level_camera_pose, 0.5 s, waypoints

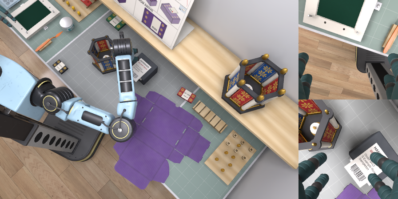R -112 970 486, -5 96 28, 99 1 16, 62, tips 19 -39 131, 19 40 131, -19 39 131, -19 -39 131. L -743 964 708, 0 100 0, 90 0 -43, 112, tips 19 66 131, 19 -66 131, -19 -66 131, -19 66 131. Base. Camera 1154, 0 96 28, 100 0 0
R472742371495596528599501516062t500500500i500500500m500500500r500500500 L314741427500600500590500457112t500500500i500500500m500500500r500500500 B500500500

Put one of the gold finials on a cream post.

R476743369496595530600501509030t500514499i500485499m500485499r500515499
